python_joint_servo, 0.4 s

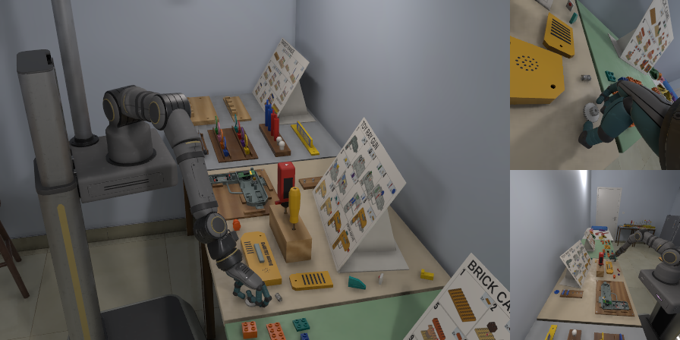R joints 71 70 -10 71 84 20 -94, 234 -548 0, 0 0 -100, 58 -82 0, 25, tips 13 13 90, 13 65 92, 5 37 62. Torso joints 583. Base. Camera -127 -1506 901, 32 83 -46, 93 -37 -1
arm.servo_j([1.240, 1.215, -0.173, 1.248, 1.463, 0.341, -1.638])
arm.gripper.move(0.025)
arm.move_thumb(0.013, 0.013, 0.090)
arm.move_index(0.013, 0.065, 0.092)
arm.move_middle(0.005, 0.037, 0.062)
torso.move(0.583)
base.move(0.000, 0.000, 0.000)

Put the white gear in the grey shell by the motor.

arm.servo_j([1.241, 1.215, -0.173, 1.247, 1.463, 0.342, -1.638])
arm.gripper.move(0.017)
arm.move_thumb(0.013, 0.017, 0.090)
arm.move_index(0.015, 0.056, 0.092)
arm.move_middle(0.005, 0.036, 0.062)
